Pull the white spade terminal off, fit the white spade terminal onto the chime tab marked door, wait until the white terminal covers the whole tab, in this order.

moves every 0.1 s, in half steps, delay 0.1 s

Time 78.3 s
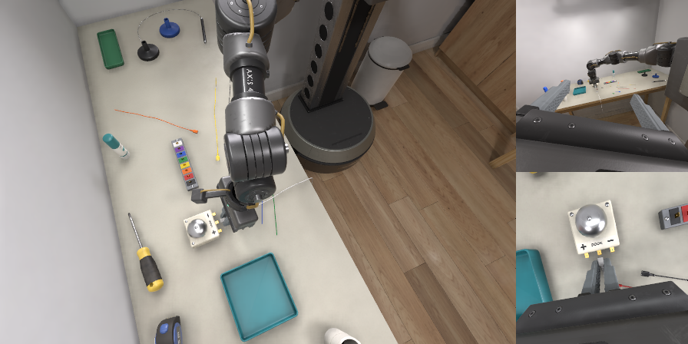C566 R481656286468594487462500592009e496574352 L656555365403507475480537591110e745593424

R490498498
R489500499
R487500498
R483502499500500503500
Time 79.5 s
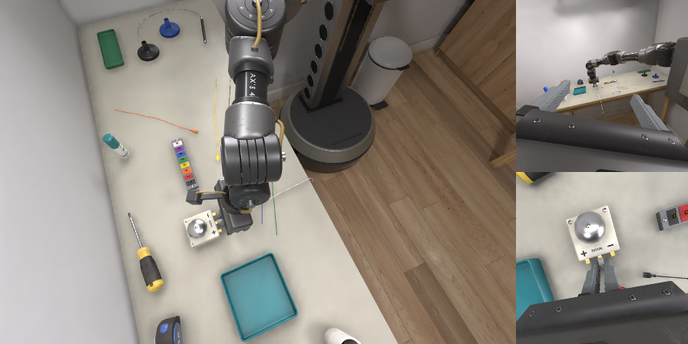C566 R480656285468594490469500595009e499575350 L657555365403507475480537591110e745593424

R477502501498472504500
R479502500498472504500
R477502498500492506500
R479502497500516506500
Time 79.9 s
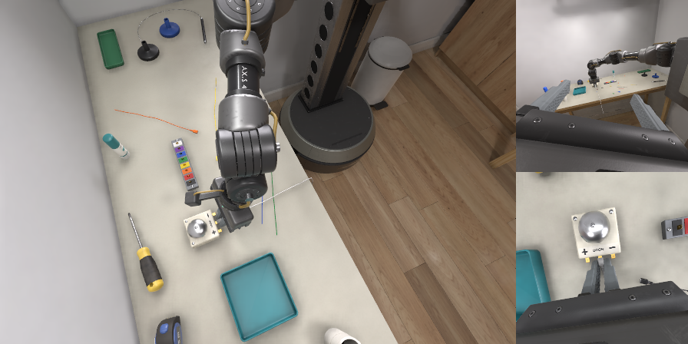C566 R479656286471594485455500589009e494574353 L656555365403507475480537591110e745593424

R479502497500532506500
R480502496498532504500
R479502497498510504500
R479502500498488504500
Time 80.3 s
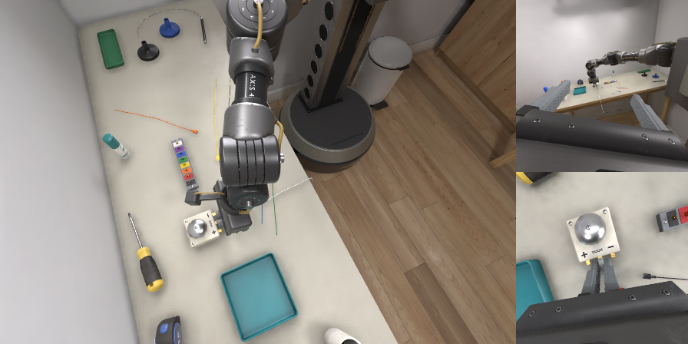C566 R479656285468594490469499595009e500575350 L657555365403507475480537591110e745593424

R477502501497472505500
R477502501497474505500
R479502500498492504500
R480502498500516503500
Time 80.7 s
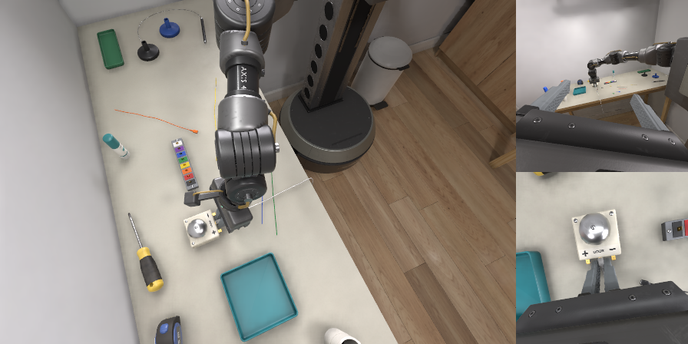C566 R479656285470594485455500589009e494575354 L656555365403507475480537591110e745593424

R479502497501532504500
R480502496500532506500
R480502498498510504500
R480502498497488505500
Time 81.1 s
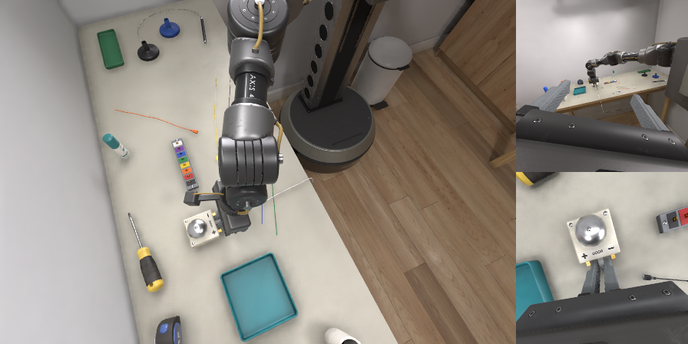C566 R479656285468594490467499594009e500575350 L657555365403507475480537591110e745593424

R479502500497474503500
R477502501498474504500
R479502500498492504500
R480502498500512506500
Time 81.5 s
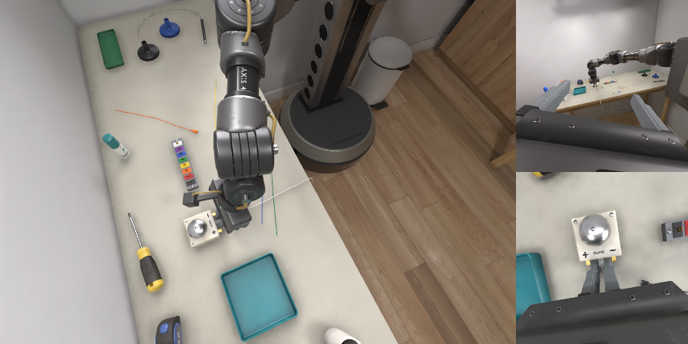C566 R478656285470594485456500590010e495575353 L657555365403507475480537591110e745593424

R480502498500518506500
hold
hold
hold
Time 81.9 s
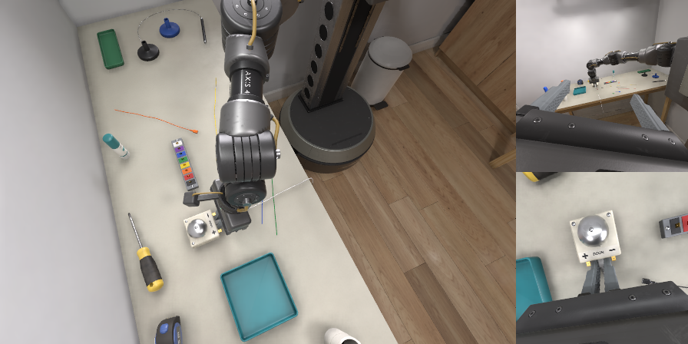C566 R478656285469594488462500592009e497575351 L657555365403507475480537591110e745593424

R489502499498502501500
R496500498498500501500
R502500499500500500500
R506498500
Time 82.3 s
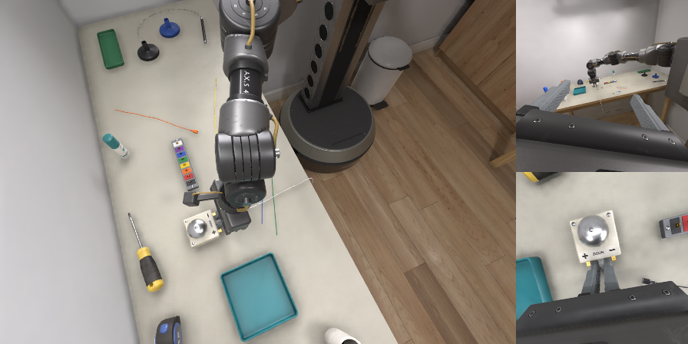C566 R478656285469594487462500592009e497575352 L656555365403507476480537591110e745593423

hold
R506498500500498500500
R506498500
R507498499
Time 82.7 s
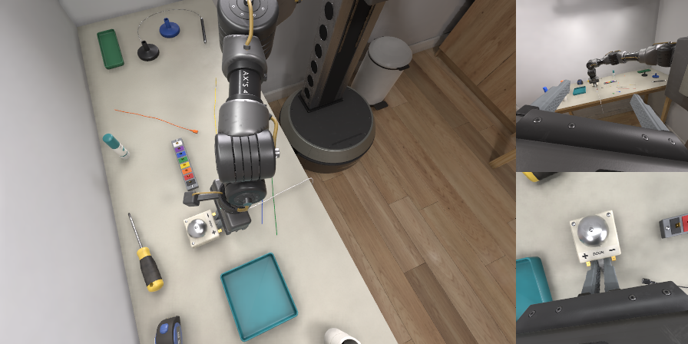C566 R478656285469594487462500592009e497575352 L656555365403507475480537591110e745593424

hold
R506498500
R504500499
R503500500500500500514
R503500500500500500505
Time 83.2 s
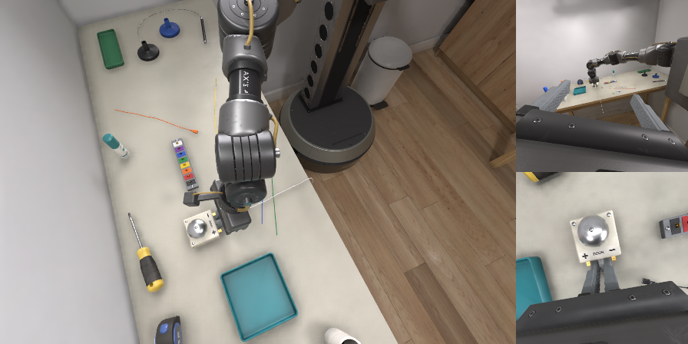C566 R478656285468594487462500592009e497575352 L656555365403507475480537591110e745593424

R503500500
hold
R501496502e498490501
R503488503
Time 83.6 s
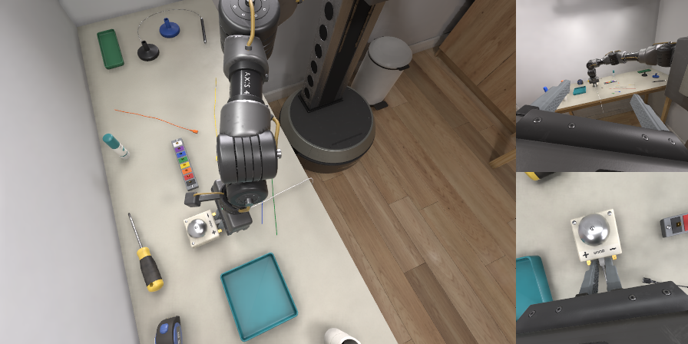C566 R479656285469594487462500592014e497575351 L656555365403507475480537591110e745593424

R505476503
R511462504
R518448506500500500519
R523436509e487458506
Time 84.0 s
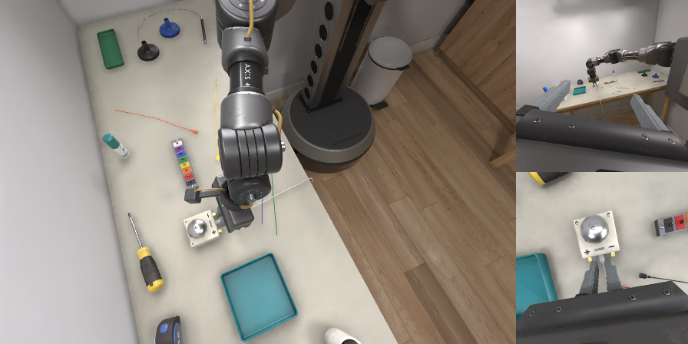C566 R481649286469594487462500592014e496571352 L656555365403507475480537591110e745593424

R526430512500500500540e492452507
R529432515502500499540e495446504 Le500500500
R529442512502500499538e500450503
R523458509e501456504
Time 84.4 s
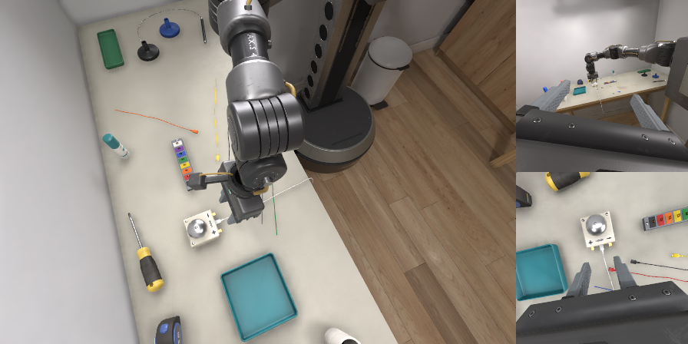C566 R486637288469594487461500592057e494561354 L656555365403507475480537591110e745593424

R515474505e504470499
hold
hold
hold
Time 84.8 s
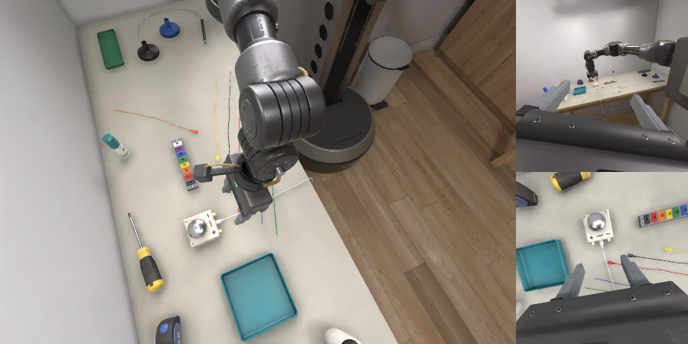C566 R488633289469594487461500592066e494557354 L656555365403507475480537591110e745593424

hold
hold
hold
hold
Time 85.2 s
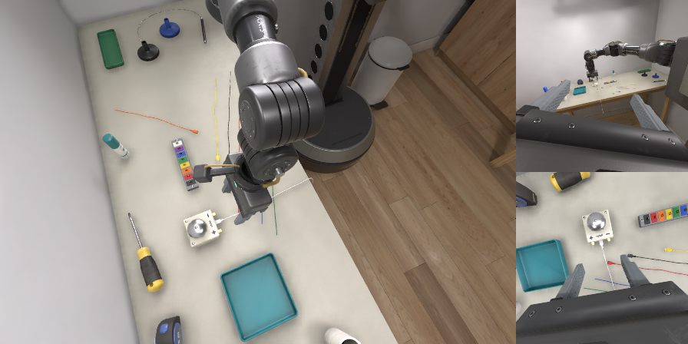C566 R488633289469594488461500592066e494557354 L656555365403507475480537591110e745593424

hold
hold
hold
hold
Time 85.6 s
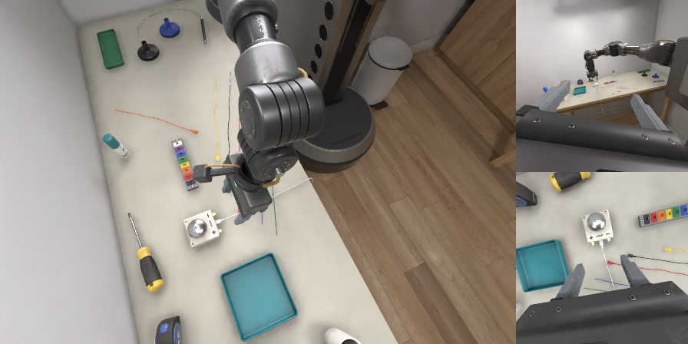C566 R488633289469594488461500592066e494557354 L656555365403507475480537591110e745593424

hold
hold
hold
hold
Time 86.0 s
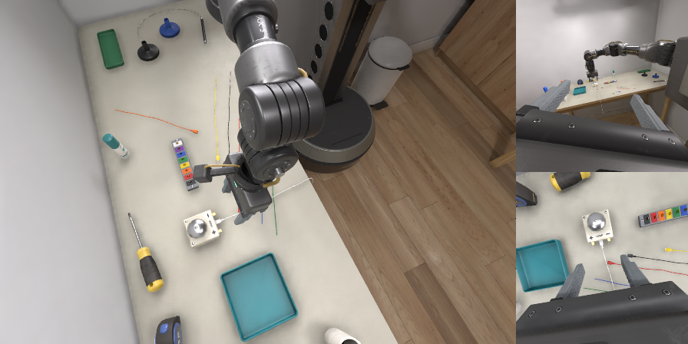C566 R488633289469594488461500592066e494557354 L656555365403507475480537591110e745593424

hold
hold
hold
hold
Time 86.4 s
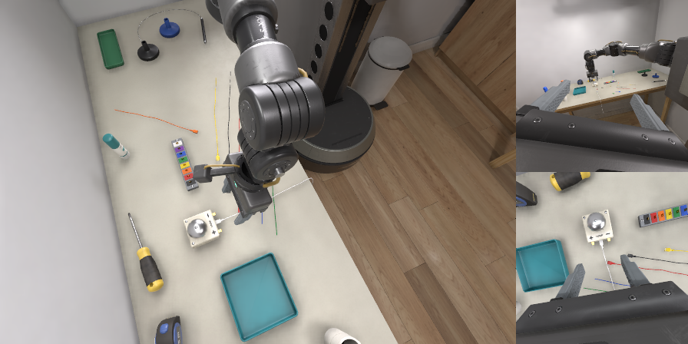C566 R488633289469594488461500592066e494557354 L656555365403507475480537591110e745593424

done
